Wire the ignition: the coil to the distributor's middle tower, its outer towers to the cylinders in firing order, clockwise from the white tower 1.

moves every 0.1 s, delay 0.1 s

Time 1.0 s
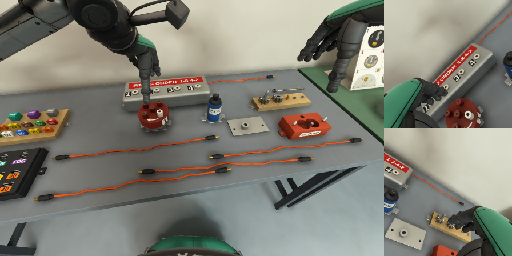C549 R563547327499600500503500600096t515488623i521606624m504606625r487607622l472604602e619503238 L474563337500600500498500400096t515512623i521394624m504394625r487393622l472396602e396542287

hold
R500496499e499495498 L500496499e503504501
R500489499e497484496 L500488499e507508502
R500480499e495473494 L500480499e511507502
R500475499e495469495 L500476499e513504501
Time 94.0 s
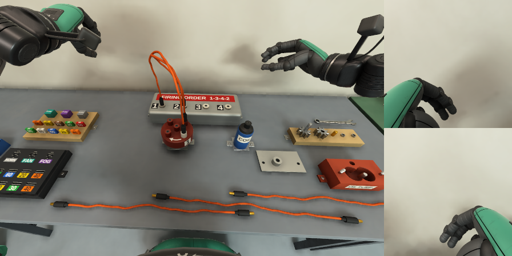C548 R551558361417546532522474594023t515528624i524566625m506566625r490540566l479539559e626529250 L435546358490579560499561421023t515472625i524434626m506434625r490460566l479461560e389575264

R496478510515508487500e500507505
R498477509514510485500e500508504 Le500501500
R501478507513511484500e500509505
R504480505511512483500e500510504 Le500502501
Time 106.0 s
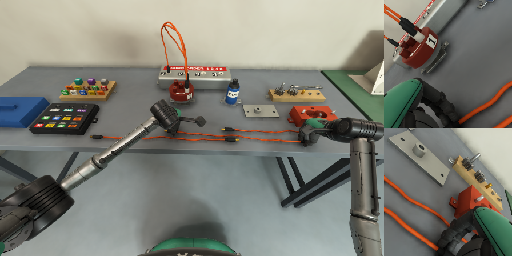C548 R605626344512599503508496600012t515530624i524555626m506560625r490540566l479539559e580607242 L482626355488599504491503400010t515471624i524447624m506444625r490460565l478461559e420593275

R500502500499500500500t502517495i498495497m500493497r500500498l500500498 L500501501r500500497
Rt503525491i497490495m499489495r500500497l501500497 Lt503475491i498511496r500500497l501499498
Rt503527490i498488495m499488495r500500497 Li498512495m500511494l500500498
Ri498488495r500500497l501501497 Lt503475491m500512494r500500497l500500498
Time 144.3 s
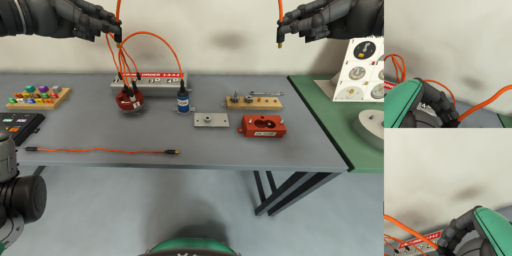C548 R547533348412542524526499597008t514535624i525556625m506559625r490543556l478542551e600583268 L456533350588542521523500403008t515467625i524445625m507443626r490458556l478458551e408588276

R495500502 B532547501
B536552501
B539556501
B540558500
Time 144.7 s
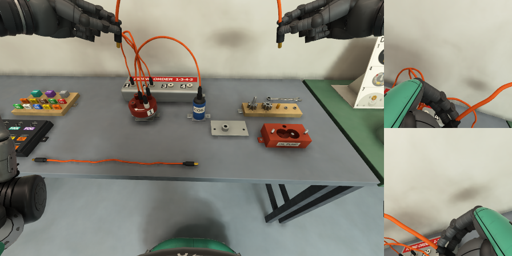C548 R547533348413542523526500597008t514535624i525556625m506559625r490543556l478542551e601583267 L456533350588542521523500403008t515467625i524445625m507443626r490458556l478458551e409588275

B541559500
B541558500
B539556501
B536552501
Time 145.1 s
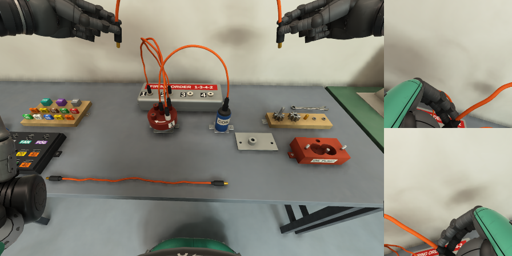C548 R547533348413543523526500597008t514535624i525556625m506559625r490543556l478542551e602583266 L456533350588542521523499403008t515467625i524445625m507443626r490458556l478458551e410588274

B532546500
B527539500
B521532500
B515523501
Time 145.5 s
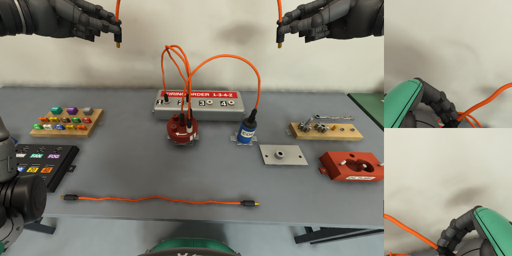C548 R547533348413543523526500597008t514535624i525556625m506559625r490543556l478542551e603583266 L456534350588542521523499403008t515467625i524445625m507443626r490458556l478458551e411588274

B509513500
hold
hold
hold
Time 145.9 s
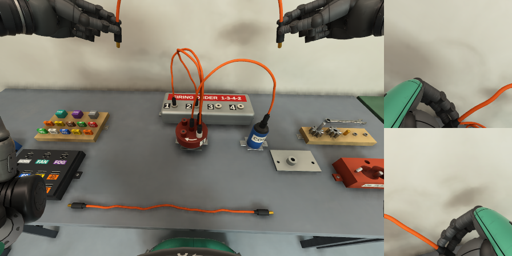C548 R547533348413543523526500597008t514535624i525556625m506559625r490543556l478542551e603583266 L456534350589542521523499403008t515467625i524445625m507443626r490458556l478458551e411588274

hold
hold
hold
hold
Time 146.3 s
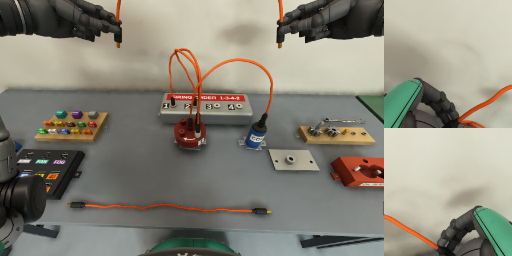C548 R547533348413543523526500597008t514535624i525556625m506559625r490543556l478542551e602583267 L456533350588542521523500403008t515467625i524445625m507443626r490458556l478458551e410588275

hold
hold
hold
hold
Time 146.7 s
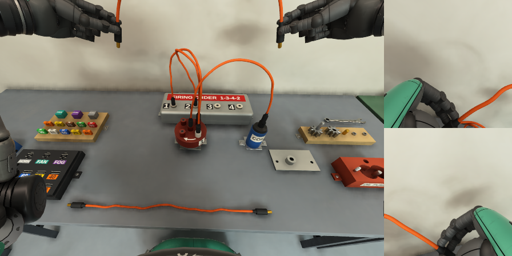C548 R547533348413543523526500597008t514535624i525556625m506559625r490543556l478542551e602583267 L456533350588542521523500403008t515467625i524445625m507443626r490458556l478458551e410588274

hold
hold
hold
R502502497 L503505498500501499500
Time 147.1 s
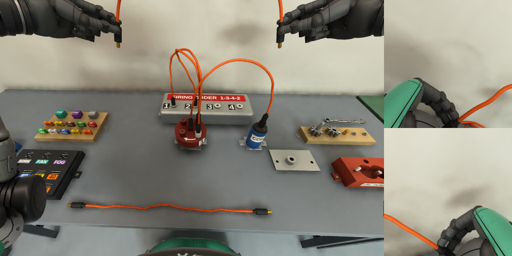C548 R547533348413543523526500597008t514535624i525556625m506559625r490543556l478542551e602583266 L456533350588542521523500403008t515467625i524445625m507443626r490458556l478458551e410588274

R503505495 L507511496500502498500
R506511491500499499500 L514522492501504495500
R508515487 L520530489501505493500
R511519483500499499500 L525539487501507492500
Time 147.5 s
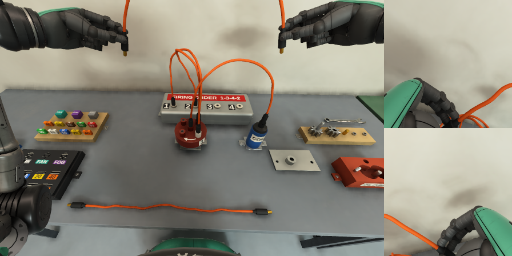C548 R549536346413543523525499597008t514535624i525556625m506559625r490543556l478542551e602585264 L460539348591538518519499402008t515467625i524445625m507443626r490458556l478458551e412592271

R512521482500499499500 L527542486501508491500
R512522481499498499500 L528544485501508491500
R512522482499498499500 L528545485501508491500
R512522482 L527544486501508491500
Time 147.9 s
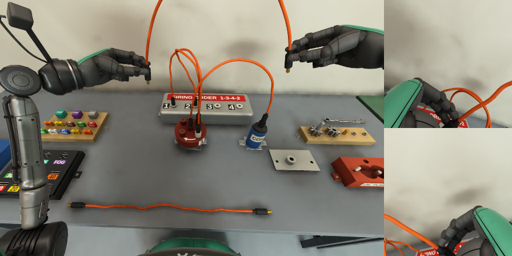C548 R554545339413544521524500597008t514535624i525556625m506559625r490543556l478542551e602590254 L471556342596526509509499400008t515467625i524445625m507443626r490458556l478458551e421604256

R512522482500499499500 L526543487501507492500e516512462
R512522481500498498500 L524541489501506493500e505507467
R512522481 L520540492500504495500
R512522482499498499500 L515538495e502502479
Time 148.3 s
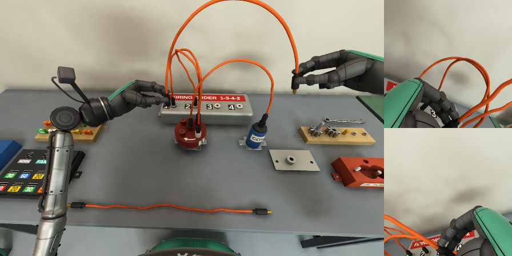C548 R559554331413545520522499598008t514535624i525556625m506559625r490543556l478542551e599596243 L482572337599515500500500400008t515467625i524445625m507443626r490458556l478458551e428609241

R512521482499498499500 L513535498500501499500e495499484
R512520483 L511532499e494499489
R510518485500499499500 L509528500
R507514489 L506520500
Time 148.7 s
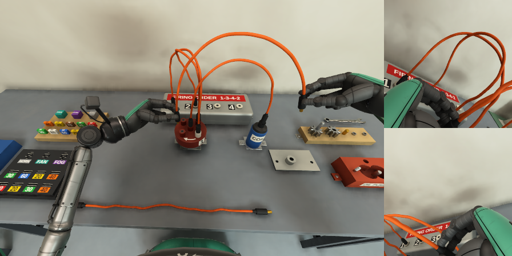C548 R564562324413546518521500598008t514535624i525556625m506559625r490543556l478542551e595600232 L487586336599513498498500400008t515467625i524445625m507443626r490458556l478458551e427609234

R504508493499499499500 L504513500
R502504497 L502506500
R501501499
hold
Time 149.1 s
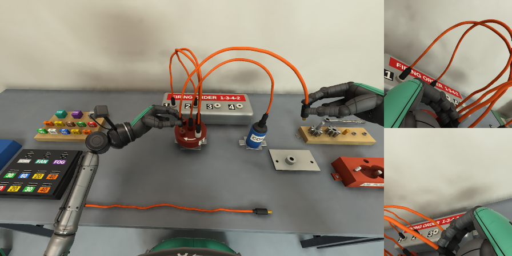C548 R566565322414547517520500598008t514535624i525556625m506559625r490543556l478542551e593602228 L488591336599513498498500400008t515467625i524445625m507443626r490458556l478458551e428610232

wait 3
L500501500
L501503501
L501505501
L501504501
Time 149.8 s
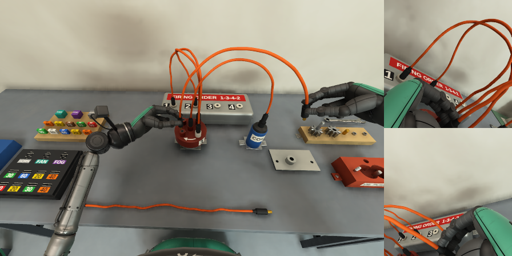C548 R566565322414547517520500598008t514535624i525556625m506559625r490543556l478542551e593601228 L488591336599514498498500400008t515467625i524445625m507443626r490458556l478458551e429610232

L501504501
L501504501
L501504501
L501505500
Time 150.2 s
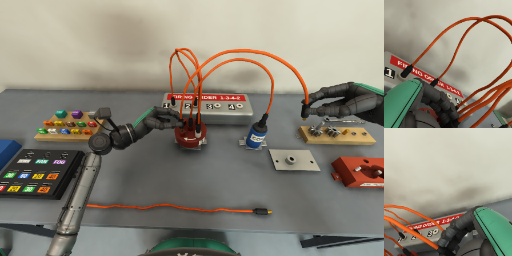C548 R566565322414547517520500598008t514535624i525556625m506559625r490543556l478542551e593601228 L489593337599514498498500400008t515467625i524445625m507443626r490458556l478458551e429610232

L500506500
L500506500
L500505500
L500506500
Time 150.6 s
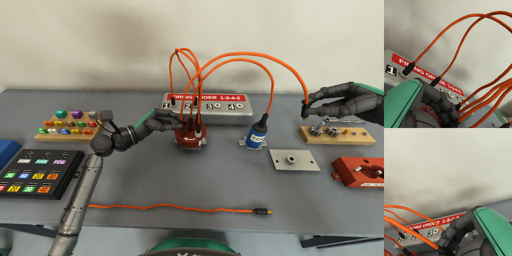C548 R566565322414547517520500598008t514535624i525556625m506559625r490543556l478542551e593601228 L489595337599513498498500400008t515467625i524445625m507443626r490458556l478458551e429610232

L500507500
L500508500500500500500
L500508500
L500508500
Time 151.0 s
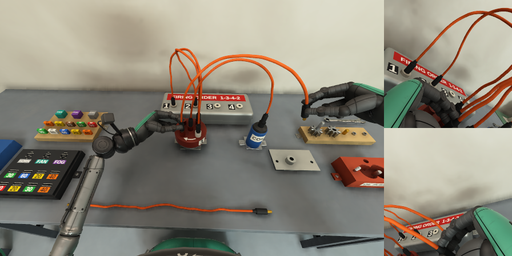C548 R566565322414547517520500598008t514535624i525556625m506559625r490543556l478542551e593601228 L489597337599513499499501400008t516467625i525445625m507442626r490458556l478458551e430610232

L500510499
L500499500
L500498500
hold
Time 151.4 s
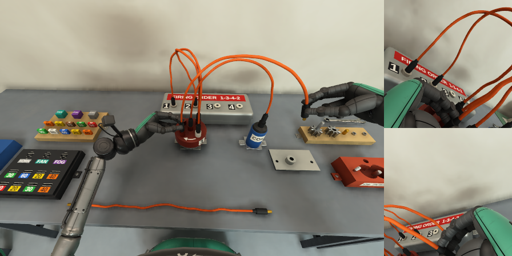C548 R566565322414547517520500598008t514535624i525556625m506559625r490543556l478542551e593602228 L489598337599513499499501400008t517466625i525444625m507442626r490458556l478458551e430610232

hold
hold
hold
L500499499501500500500t503465484i495517493m498518491r500499500
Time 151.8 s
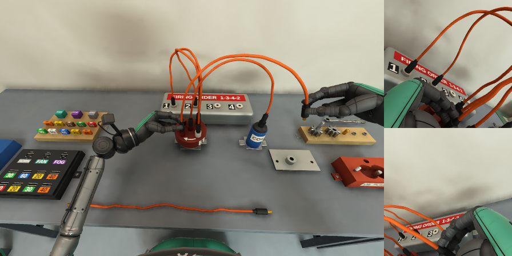C548 R566565322414547517520500598008t514535624i525556625m506559625r490543556l478542551e593601228 L489598337599513499499500400008t516466625i525444625m507442626r490458556l478458551e430610232

L500499499502500500500t505457476i494521490m498523487
L500500499503500500500t506456475i495522489
L500501499503500500500m498523487e497499498
L499502498503500500500m499523487e493498498
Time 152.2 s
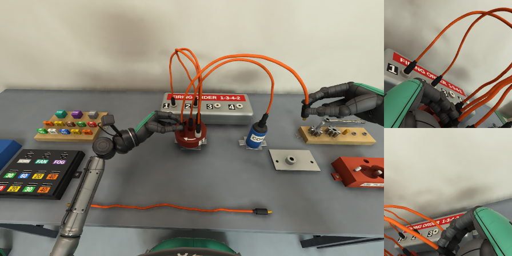C548 R566565322414547517520500598008t514535624i525556625m506559625r490543556l478542551e593601228 L489597337599513499499503400007t515466625i525445625m505442626r490457556l478458551e430610231

L499504499e491498499
L500506499502500500500e493499499
L500508499502500500500
L500510499503500500500
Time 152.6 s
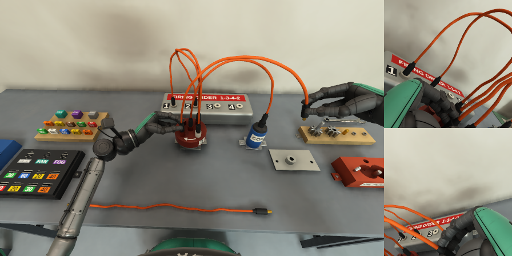C548 R566565322414547517520500598008t514535624i525556625m506559625r490543556l478542551e593601228 L489598337599513500499507400007t516465625i525444625m507442626r490457556l478458551e427610231

L500511499503500501500
L500513499503501501500
L500511499503501501500
L500513498502500501500
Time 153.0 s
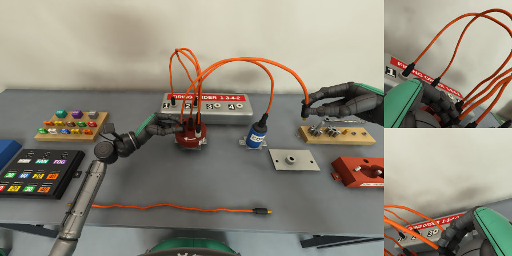C548 R566565322414547517520500598008t514535624i525556625m506559625r490543556l478542551e593601228 L489599337599512500499512401007t518465624i525443626m507442626r490457556l478458551e428610230

L500515498502500501500
L500516498502500501500
L500518498501501502500e500500497
L500519498500501502500e495499497
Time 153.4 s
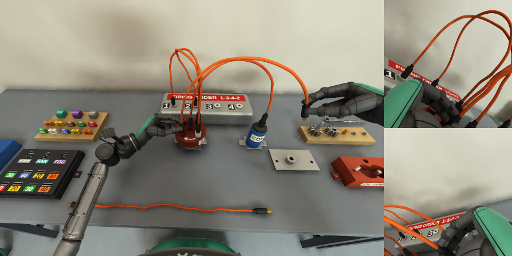C548 R566565322414547517520500598008t514535624i525556625m506559625r490543556l478542551e593602229 L489600337599511501499518402007t520463624i526441626m507441627r490457556l478458551e430610230

L500521498e492498498
L500522498e492498497
L500500502500500500500e501500500
hold
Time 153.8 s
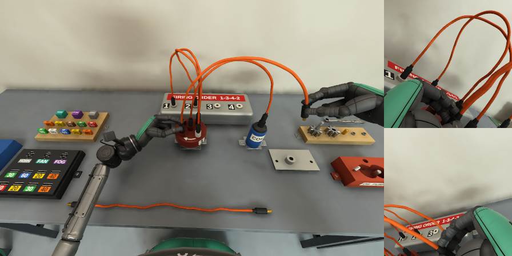C548 R566565322414547517520500598008t514535624i525556625m506559625r490543556l478542551e593602229 L489601337599510502499521402006t523461624i527439627m507440627r490457556l478458551e428610230

L500501502
hold
hold
hold
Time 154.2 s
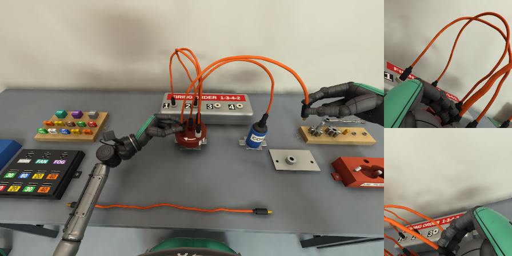C548 R566565322414547517520500598008t514535624i525556625m506559625r490543556l478542551e593601228 L489600336600510501499521402006t521462624i526440626m507442626r490457556l478458551e429610230

hold
hold
L500500500500500500500
hold
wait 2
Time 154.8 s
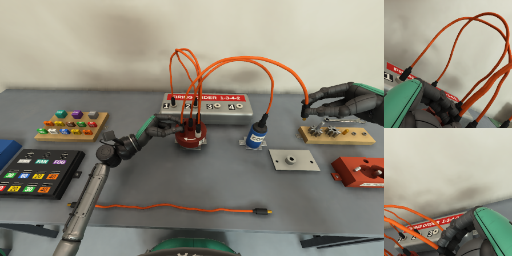C548 R566565322414547517520500598008t514535624i525556625m506559625r490543556l478542551e593601228 L489600336599510501499521402006t521462624i526441626m506442626r490457556l478458551e429610230

L500500500
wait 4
R500500507500499501500 L500502500t500463479i494524489m498522487l500500501
R500500517500497503500 L500503501t497480491i496512495m499511493r500501504l501501503
R500501532500494506500 Lt495502499i499499498m500498498r500502508l501502507
R499502545500492509500 L499504502500500499500t494510500i500494499m500493499r500502505l500502504
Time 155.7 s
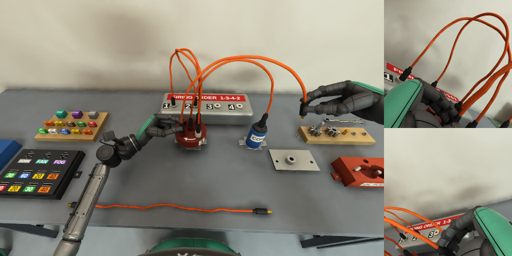C548 R566565325412546516518501598008t514535624i525556625m506559625r490543556l478542551e594601231 L489600337600510502499522402007t521463624i524440626m506441626r490457557l478459552e430610230

R496502554501491510500 L496503502501500499500t494510500i500494499m500492499r500500502l500501502
R492503556501490510500 L492499502t495509501i500495500m500494500r500500502l500500502
R483506553501491510500e488493548 L486491500501500499500t499503500i500499500m500498500
R473510548501492509500e480496544 L481485500m500501500
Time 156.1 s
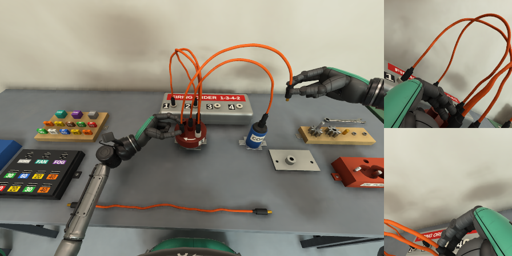C548 R564566343406534504505502600008t514535624i525556625m506559625r490543556l478542551e595597248 L487600337600509502500523403024t514473624i524434625m506433625r490459563l478461557e430610230

R464513544501493508500 L476476501501499501500t501499500r500500502l500500501
R459515541500494507500 L472468504500500503500
R457516540500494507500 L469463511498500508500r500501501l501500501
R457517539500494507500 L468464518497501513500t500499500
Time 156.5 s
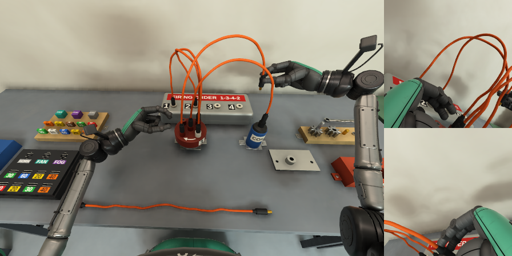C548 R551571361403523493493501600008t514535624i525556625m506559625r490543556l478542551e587596265 L478592338599510502500523403024t515473624i524434625m506434625r490459566l478461559e424609231

R461519534500495507500 L467468526496500519500
R466523526500497505500 L466473532495500523500
R474529515501498503500 L466475535494500525500
R481533507 L466476535494500525500
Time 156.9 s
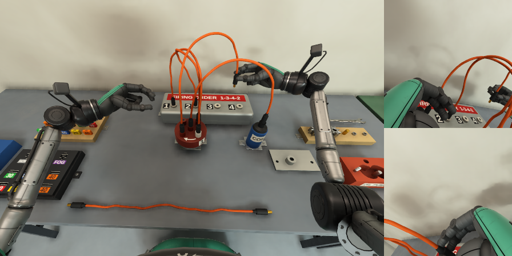C548 R535578374402515485485501599008t514535624i525556625m506560625r490543556l478542551e576592276 L465580347594534500494517402023t515472624i524434625m506434625r490460566l479461559e406599245

R486534501 L468478533495500524500
R489531499e499505494 L472481529495500522500
R492524499e503503495 L479485521496500516500
R496516499 L486490513498500510500
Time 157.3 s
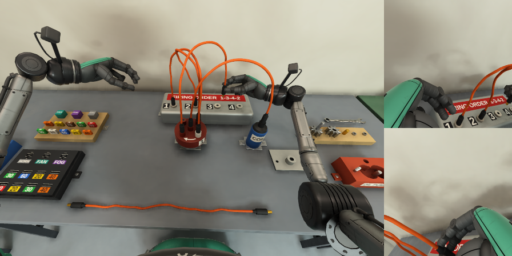C548 R528591375402514484484500599008t514535624i525556625m506560625r490543556l478542551e572594276 L452573360578562495490505401023t515472624i524434625m506434625r490460566l479461559e396583264

R498507499 L494495506500500505500
hold
hold
hold
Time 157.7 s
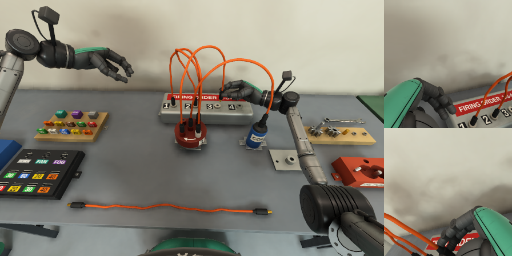C548 R527595375402514484484500599008t514535624i525556625m506560625r490543556l478542551e572594275 L448570363572569494489503401023t515472624i524434625m506434625r490460566l479461559e395578269

hold
R500500500
R499501500500500499500
R497503500500500498500
R496503500500500497500
R496503500500500497500
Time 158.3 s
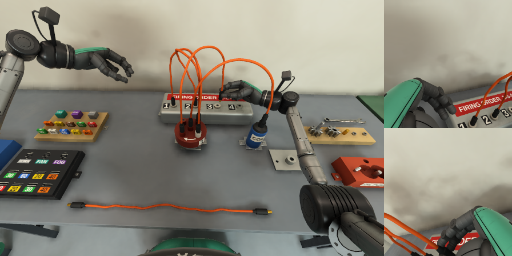C548 R526596375402516484484500599008t514535624i525556625m506560625r490543556l478542551e572594275 L448570363572569494489503401023t515472624i524434625m506434625r490460566l479461559e395578269

R497503500500500497500
R496504499500500497500
R496504499501500497500
R496504500501500497500
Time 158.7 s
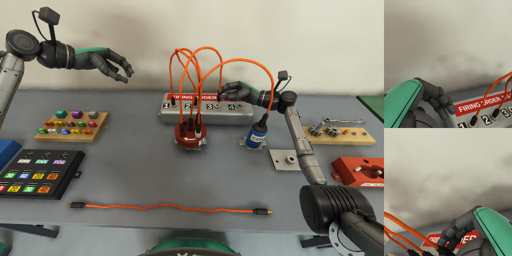C548 R525598375403520484484501599008t514535624i525556625m506560625r490543556l478542551e572595275 L448570363572569494489503401023t515472624i524434625m506434625r490460566l479461559e395578269

R498504500
R499505500
R500506500
R500505500
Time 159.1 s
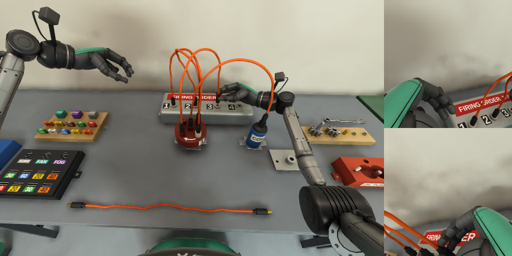C548 R524600375404522484484500599008t514535624i525556625m506560625r490543556l478542551e572595275 L448571363572569494489503401023t515472624i524434625m506434625r490460566l479461559e395578269

R500505500
R500506499
R500507500
R500508500
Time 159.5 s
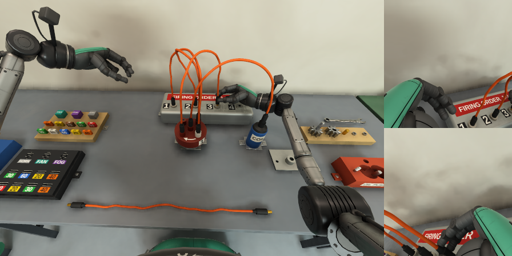C548 R524602375404522485484500599008t515535624i525556625m506560625r490543556l478542551e572595275 L448570363572569494489503401023t515472624i524434625m506434625r490460566l479461559e395578269

R500509500
R500510500
R500510499
R500500500
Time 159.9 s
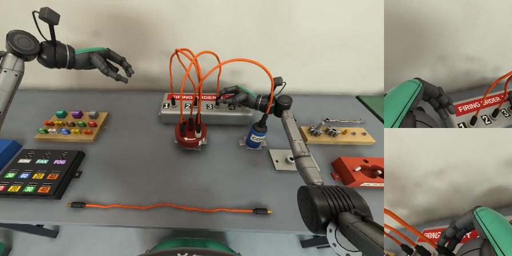C548 R524603376404522485484499599008t516535624i525556625m506560625r490543556l478542551e571595275 L448570363572569494489503401023t515472624i524434625m506434625r490460566l479461559e395578269

hold
hold
hold
hold
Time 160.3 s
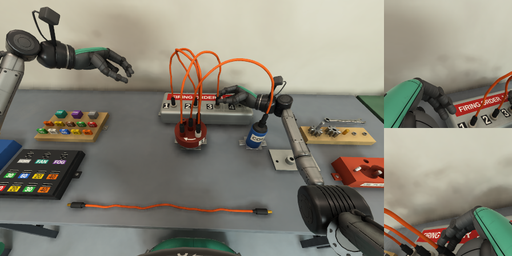C548 R524603375404522485484500599008t515535624i525557625m506560625r490543556l478542551e571595275 L448571363572569494489503401023t515472624i524434625m506434625r490460566l479461559e395578268

hold
Rt503525490i496488495m499489495
R499500499t502516494i498494497m500493497r500499502l501499502
Rt500503498i499502499m500500499r500498507l501498505
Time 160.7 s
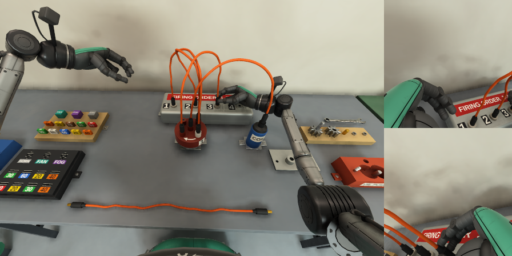C548 R524603375404522485484500599008t515535624i524557625m506560625r490543556l478542551e572595275 L448570363572569494489503401023t515472624i524434625m506434625r490460566l479461559e395578269

Rt500495500i500506500m500504500r500499505l501497506
Rt500494500i500506500r500499503l500499506
R500501500t500495501i500505501m500502501r500500502l500500505
Rt500498501i500502501r500500502
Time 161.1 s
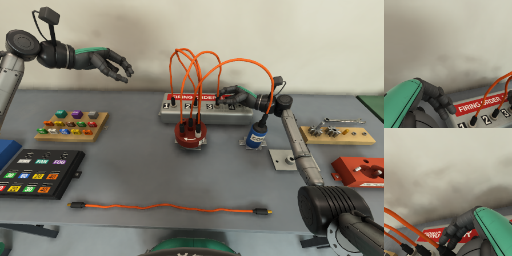C548 R524603375404522485484500599016t515531624i524562625m506563625r490541562l479539557e572595275 L448570363572569494489503401023t515472624i524434625m506434625r490460566l479461559e395578269

R500500500500500499500r500500502l500500503
R500499500500500496500t500501500i500499500r500500502
R500497501501500490500r500500502
R499495501502500484500
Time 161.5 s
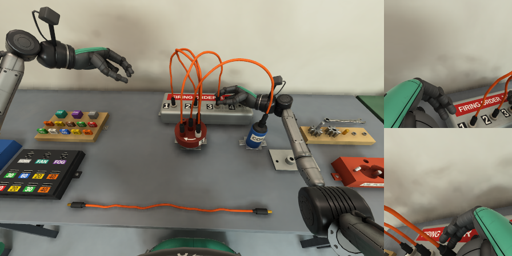C548 R524603375404525485484500599020t515529625i524564626m506564626r490541565l479539561e572595274 L448570363572569494489503401023t515472624i524434625m506434625r490460566l479461559e395578269

R498492500504500477500l501500500
R497492499504500472500l501500499
R497491499504500469500
R496492499504500468500l500500499
